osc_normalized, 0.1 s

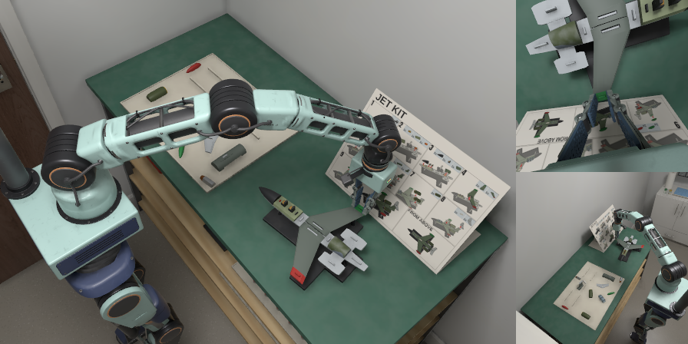R 603 -358 91, 0 0 -100, -13 99 0, 23. Base. Camera -74 -754 1203, 38 47 -80, 78 -62 0

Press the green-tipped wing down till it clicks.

[-0.029, 0.008, 0.039, -0.009, -0.011, 0.000, 0.67, 0.000, 0.000, 0.000]
